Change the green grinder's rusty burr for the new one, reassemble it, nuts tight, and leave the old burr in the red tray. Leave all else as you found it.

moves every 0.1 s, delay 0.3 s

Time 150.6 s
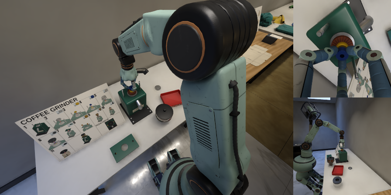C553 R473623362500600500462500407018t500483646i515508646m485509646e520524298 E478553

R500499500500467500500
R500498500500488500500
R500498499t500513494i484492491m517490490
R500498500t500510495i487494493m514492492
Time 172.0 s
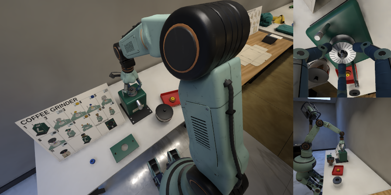C553 R474627362500600500542500591046t500470647i527516647m473516646e519525299 E478553

R500504500
R500504500
R500503500
R500503500
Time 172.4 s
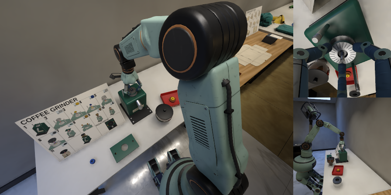C553 R473629362500600500542500591046t500470647i527516647m473516646e519525300 E478553

R500503500
R500499500
hold
Ri485490493m516493494
R500500500
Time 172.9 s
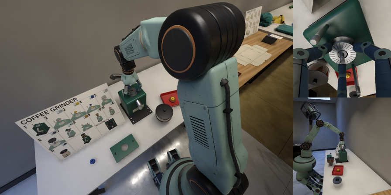C553 R473630362500600500542500591045t500470646i527516647m473516646e519526300 E478553

hold
hold
Rt500510497i485491495m514493495
Rt500499502i495497500m504498500
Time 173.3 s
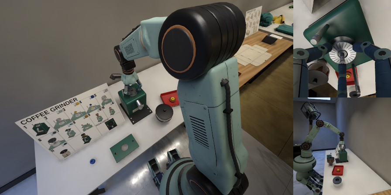C553 R473630362500600500542500591046t500470646i527515646m473516646e519526300 E478553

Rt500478505i515509505m484509505
Rt500459503i535521503m465520503
Rt500457499i541524499m458523499
Rt500470496m469517496
Rt500485496i516509495m484509495
Rt500492498
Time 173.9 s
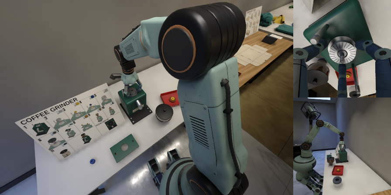C553 R473629362500600500542500591078t500451652i540522651m461523651e519526300 E478553

Rt500496499
Rt500497499m499501500
R500498500t500507500i494497500m506496500
R500488500t500513500i489494500m511494500
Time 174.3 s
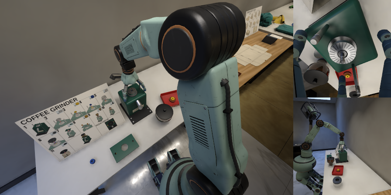C553 R473630362500600500542500591142t500420647i570540647m430540647e519526300 E478553

R502476500m510494500
R511468502500499500500t500509500i491495500m509495500
R523468505500498500500t500506500i490494500m510494500
R538481508500497500500t500505500i490494500m510494500
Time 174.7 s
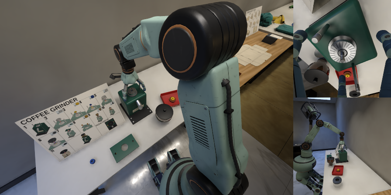C553 R473627362500600500542500591134t500424647i565538647m435537647e519525299 E478553

R549497510500497500500t500505500i490494500m510494500
R554506512500497499500t500507500i490494500m510494500
R555511512500496499500t500508500i490494500m510494500
R553516511500496499500t500508499i490494499m510494499
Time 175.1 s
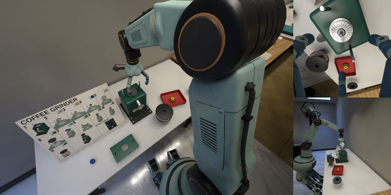C553 R483616364500600500539500592109t500435647i553531647m447531647e525521295 E478553

R551520510500497499500t500508500i490494495m510494495
R549526510500497499500t500509500i490494491m510494491
R545530510500497500500t500509500i488493487m512493487
R542535509500497500500t500510497i490494490m510494490
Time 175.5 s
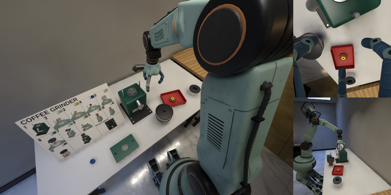C553 R506620369500600500534500594086t500443647i542524647m458524647e532519295 E478553

R540538509500496499500t500512492i497498494m503498494
R536542508501496499500t500512489i497499498m503499498
R532544507501497500500t500512489
R530544506500497500500t500508496i498499499m502499499
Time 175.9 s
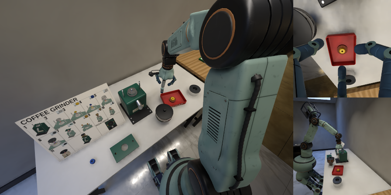C553 R526633374499600500530501596057t500454646i528516635m472516634e537522302 E478553

R528543506500497499500t500501503i494497498m506496498
R521534505501497499500t500498502i499499500m500499500
R514522503t500501497
R507511501t500503495i502501501
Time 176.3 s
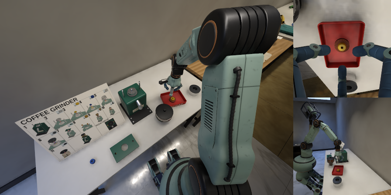C553 R541652377499600499524501597044t500469635i525515632m475515632e541530313 E478553

R502504500500500500500t500500498i500499500m501500500
Rt500502499i496497498m505498498
Rt500502499i501501500m500501500
R500501500
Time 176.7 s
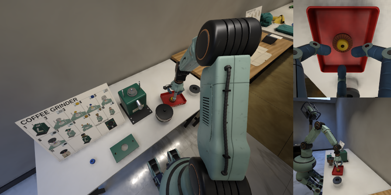C553 R548663379500600500522500598041t500469634i524514632m476514632e544536320 E478553

R500508501
R499517501
R499524501
R500526501
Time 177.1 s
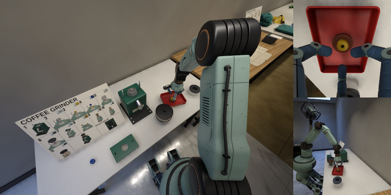C553 R548663378500600500522500598039t500471633i523513632m477514632e544536320 E478553

R500520500
R500511500
R500505500
hold
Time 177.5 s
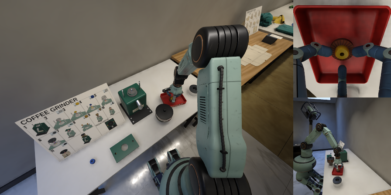C553 R548673379500600500522500598041t500472633i525514632m476514632e544541325 E478553

R500500500
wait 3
R500501500
R500502500
R500500500
Ri500500501
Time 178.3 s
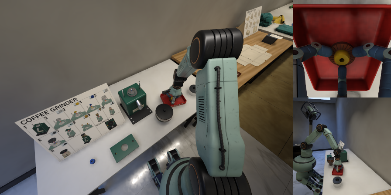C553 R548676379500600500522500598041t500472632i525515632m476514632e544543327 E478553

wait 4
Rt500505500i496497500m503498500
hold
Ri496497500m504497500
Rt500503500i496498500m504498500
Ri496498500m504498500
Rt500503500i496498500m504498500
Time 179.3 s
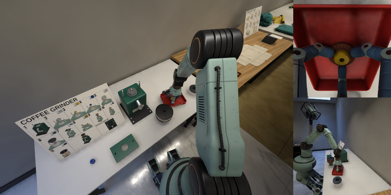C553 R548675379500600500522500598034t500476632i522512632m478513632e544543327 E478553

Rt500503500i496498500m504498500
Rt500499500i499500500m500499500
Rt500500499i497498498m502498498
Rt500502497i495497496m505497496
R501499500i495497497
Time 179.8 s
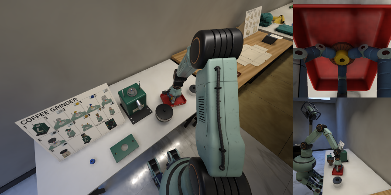C553 R548675379500600500522500598026t500479633i518510633m482511633e544543327 E478553

R501491500t500504499m506498498
R500481500
R497467499500496500500i495498498
R493455498500492500500
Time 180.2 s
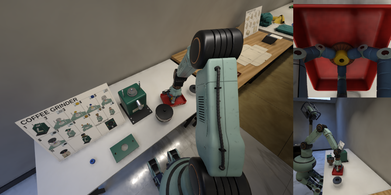C553 R548675379500600500522500598025t500478631i517509632m482510631e544543326 E478553

R483451496500490500500t500503498m505497497
R474452494499488500500
R466456493499488500500
R463459493500488500500
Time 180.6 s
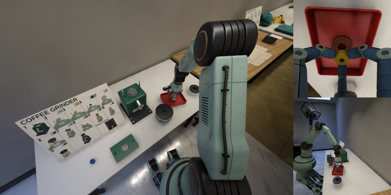C553 R546662378500600501516500599024t500479632i517509632m483510632e543535319 E478553

R462461492500488500500
R460460491499488500500
R460462491499488500500
R459463492500488500500
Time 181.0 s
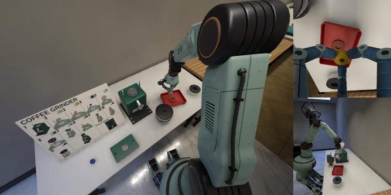C553 R533642376500600501498499600024t500479632i517510632m483510632e538525307 E478553

R456467491500488500500
R454471490499489501500
R452476490499489501500
R450481490500488500500
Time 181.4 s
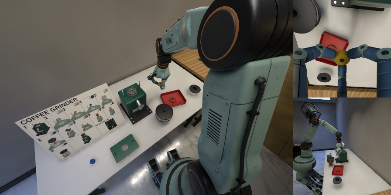C553 R515625371501600501480499598024t500479632i517510632m483510632e534520297 E478553

R448487489500488500500
R447492489499488501500
R454506491499488501500
R466521493500489501500
